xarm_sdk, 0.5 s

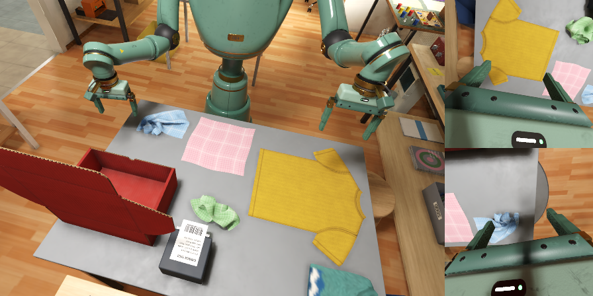R 412 -393 162, 0 0 -100, 0 -100 0, 110. L 549 317 303, 21 -4 -98, -17 -98 0, 110. Base. Camera 1028 -22 784, -62 1 -79, -6 100 6
right.set_servo_cartesian([412.5, -392.9, 161.5, -179.9, 0.0, 0.0])
right.set_gripper_position(850)
left.set_servo_cartesian([548.9, 316.5, 303.2, 180.0, -12.6, -10.0])
left.set_gripper_position(850)
base.move(0.0, 0.0, 0.0)

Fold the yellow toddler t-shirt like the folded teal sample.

right.set_servo_cartesian([412.0, -392.9, 161.8, -180.0, 0.0, 0.0])
left.set_servo_cartesian([531.3, 289.8, 302.9, 179.8, -12.6, -8.8])
base.move(10.9, 35.4, -1.1)
